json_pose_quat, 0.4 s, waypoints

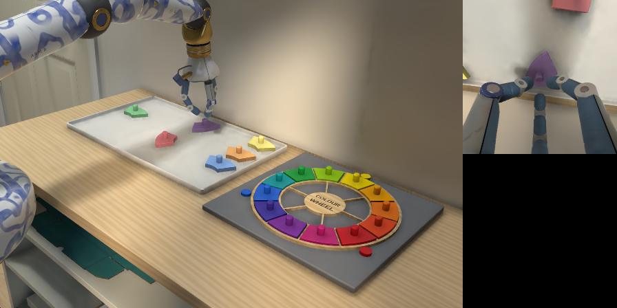R 733 52 59, 10 -1 -99, 34 94 2, 22, tips 0 -19 146, 16 9 146, -16 9 146. Base. Camera -145 -821 543, 67 59 -44, 67 -74 3
{"arm": {"position": [0.733, 0.052, 0.059], "rotation": [0.053, 0.173, 0.983, 0.002], "gripper": 0.022, "thumb": [0.000, -0.019, 0.146], "index": [0.016, 0.009, 0.146], "middle": [-0.016, 0.009, 0.146]}, "base": [0.000, 0.000, 0.000]}

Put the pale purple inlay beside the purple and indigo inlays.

{"arm": {"position": [0.733, 0.051, 0.032], "rotation": [0.053, 0.173, 0.983, 0.003], "gripper": 0.021, "thumb": [0.000, -0.018, 0.146], "index": [0.016, 0.010, 0.146], "middle": [-0.015, 0.009, 0.146]}}
